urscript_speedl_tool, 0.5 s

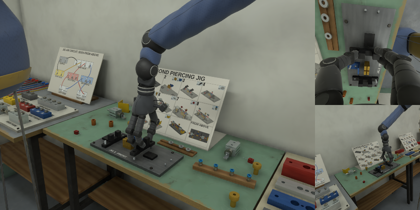R -39 447 869, -3 100 -1, -57 -2 -82, 46, tips 0 -35 176, 15 28 177, -15 40 178. Base. Camera 521, 1 34 94, 100 -2 0

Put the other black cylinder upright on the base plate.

speedl(in_tool([0.000, -0.001, 0.016, 0.00, 0.00, 0.00]), a=5)
rq_move(203)
set_thumb([0.000, 0.000, 0.000])
set_index([0.000, 0.000, 0.000])
set_middle([0.000, 0.000, 0.000])
set_base([0.000, 0.000, 0.000])
